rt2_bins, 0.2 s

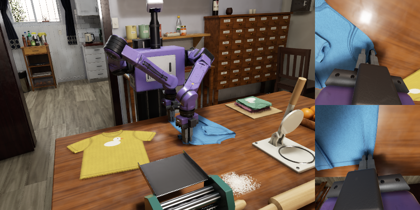R 333 -28 15, 0 0 -100, 20 -98 0, 5. L 575 -53 15, 0 0 -100, 20 -98 0, 15. Base. Camera 1381 -471 531, -88 31 -35, 35 94 -5

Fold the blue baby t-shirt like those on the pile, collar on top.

0 128 128 128 128 128 128 237 128 128 128 127 127 128 234 128 128 128
